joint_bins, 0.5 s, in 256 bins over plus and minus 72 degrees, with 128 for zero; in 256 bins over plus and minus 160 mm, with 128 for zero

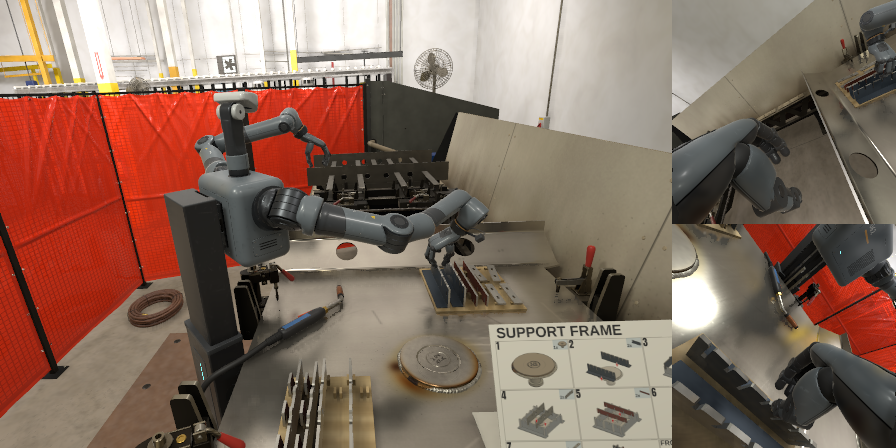R joints 53 50 -34 57 99 -108 -129, 601 -336 122, 18 17 -97, -76 65 -3, 13, tips 17 32 124, 25 62 125, 6 61 125, -13 40 67. L joints 75 101 -46 126 103 -69 28, 515 240 425, 0 -1 -100, -92 39 0, 45, tips 17 -16 123, 26 -78 125, 6 -77 125, -15 -78 121. Torso joints 808. Base. Camera -410 -1058 714, 58 75 -34, 78 -63 -5

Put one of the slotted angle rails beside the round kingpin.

129 124 127 120 125 131 121 35 128 128 128 128 128 128 128 128 128 128 128 128 128 128 128 128 128 128 128 119 128 128 128 128 128 128 128 128 128 128 128 128 128 128 128 128
